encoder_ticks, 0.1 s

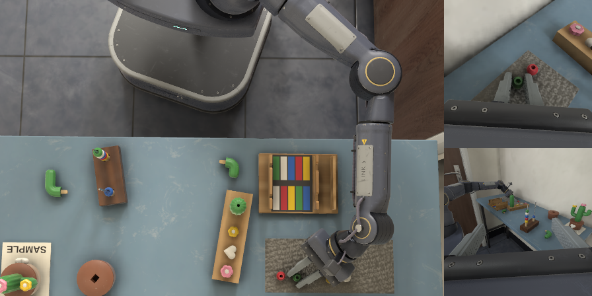R joints 92 12 48 102 50 97 50, 356 -315 277, 34 93 -11, 94 -33 11, 110. L joints 65 73 79 49 135 -57 -63, 643 512 18, 66 -41 -63, -53 -85 0, 20. Torso joints 391. Base. Camera 604 321 1434, -12 -5 -99, -34 94 0
3095,2182,2598,3213,2622,3156,2614,110,2785,2878,2946,2602,3584,1394,1327,20,391,0,0,2048

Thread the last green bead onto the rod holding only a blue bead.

3095,2182,2598,3213,2622,3156,2614,110,2786,2877,2946,2603,3584,1394,1328,13,391,0,0,2048
